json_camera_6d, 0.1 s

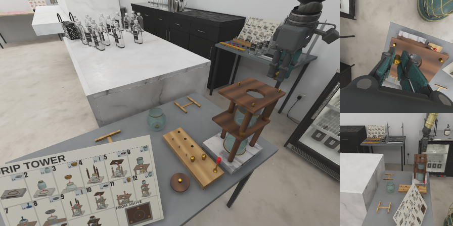R 354 -132 509, 12 69 72, -83 47 -31, 17. Camera 1382, 0 -77 -64
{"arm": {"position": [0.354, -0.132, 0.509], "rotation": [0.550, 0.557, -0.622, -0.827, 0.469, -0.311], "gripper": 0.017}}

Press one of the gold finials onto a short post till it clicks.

{"arm": {"position": [0.374, -0.123, 0.522], "rotation": [0.555, 0.554, -0.621, -0.822, 0.480, -0.306], "gripper": 0.000}}
